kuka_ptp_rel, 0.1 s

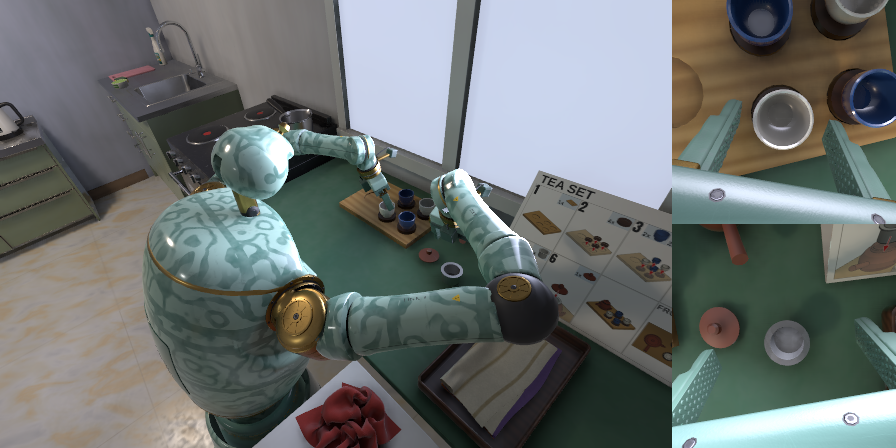R joints 136 50 -108 114 -114 89 -151, 569 -217 912, 32 5 -94, 14 -99 -1, 110. L joints 113 32 -89 101 108 -94 76, 610 92 868, 32 -14 -94, -38 -93 2, 67. Torso joints 149. Base. Camera 13 -567 1519, 40 66 -64, 80 -59 -12

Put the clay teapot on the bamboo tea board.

R: PTP_REL {A1 1.41, A2 1.15, A3 -0.40, A4 1.51, A5 0.20, A6 2.45, A7 0.63}
L: PTP_REL {A1 0.90, A2 -0.30, A3 -0.06, A4 0.04, A5 -0.03, A6 -0.28, A7 1.75}
L: GRIP(76.3)
